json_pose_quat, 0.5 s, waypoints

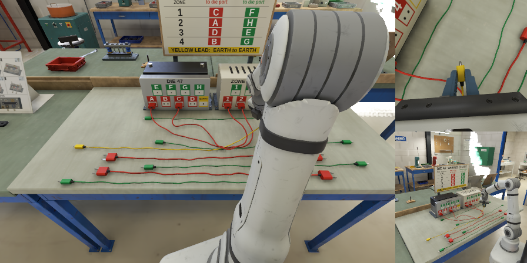R 455 -305 83, 10 -41 -91, -97 -25 1, 15. Base. Camera 3 125 550, 70 -22 -68, -30 -95 0
{"arm": {"position": [0.455, -0.305, 0.083], "rotation": [0.135, 0.771, -0.599, 0.169], "gripper": 0.015}, "base": [0.000, 0.000, 0.000]}

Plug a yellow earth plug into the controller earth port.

{"arm": {"position": [0.505, -0.400, 0.093], "rotation": [0.076, 0.914, -0.340, 0.208], "gripper": 0.000}}
